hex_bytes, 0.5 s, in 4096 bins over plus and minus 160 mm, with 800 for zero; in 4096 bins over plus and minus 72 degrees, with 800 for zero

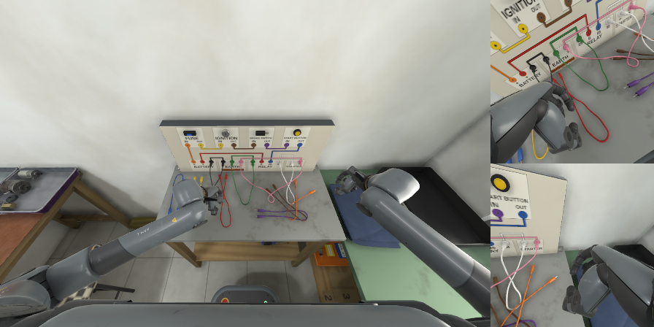R 352 531 346, -35 93 12, 56 11 82, 11, tips 18 27 107, 26 65 109, 6 44 75, -13 40 67. L -113 619 308, 18 96 -22, -4 -21 -98, 12, tips 17 -27 108, 26 -66 109, 6 -44 75, -13 -40 67. Base. Head 0 49. Camera 698, 0 75 66, 100 0 0

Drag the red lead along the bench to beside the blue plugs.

800800800800800800E2F8008008008008008008008008008008008008269FE98984473AB87E13800800800800800800800800800800800800800800800800800
